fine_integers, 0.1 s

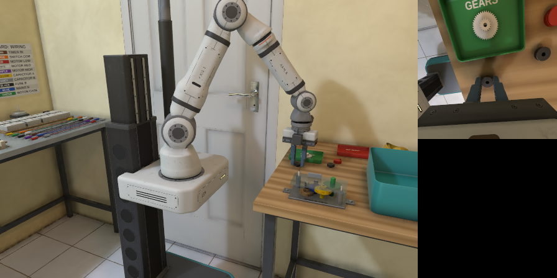R 429 204 838, -1 0 -100, 100 -8 -1, 23. Base. Camera 594 -821 1236, -44 85 -29, 89 45 -2
42873,20377,83813,-23059,-21221,72,2327,0,0,0

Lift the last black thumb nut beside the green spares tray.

42879,20381,83693,-23059,-21220,75,3328,-2,0,-5
